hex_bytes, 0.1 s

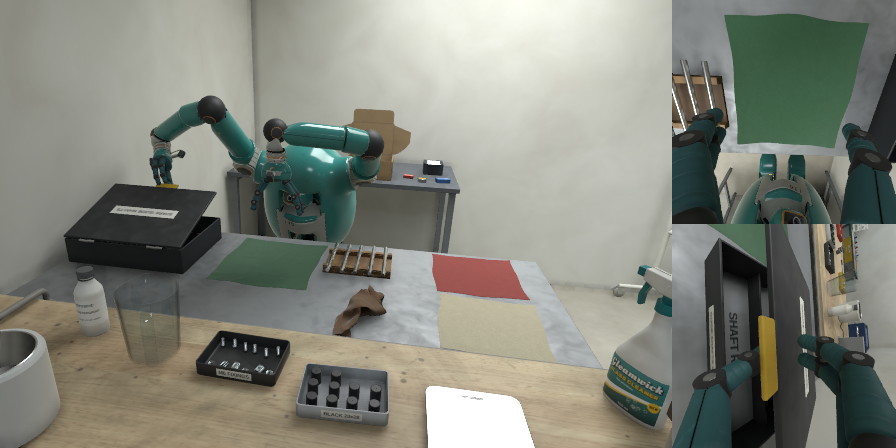R -583 430 1457, 28 58 -77, -11 -78 -62, 30, tips 0 -24 146, 12 23 146, -12 23 146. L -167 435 1263, 0 100 0, -99 0 17, 126, tips 0 75 145, 12 -74 147, -12 -74 147. Base. Camera 621, 1 36 93, 100 -3 0

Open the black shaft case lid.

8168A17D58157D97FEC73800800800800800800800800800800800800800800800000800800800800800800800800800800800800
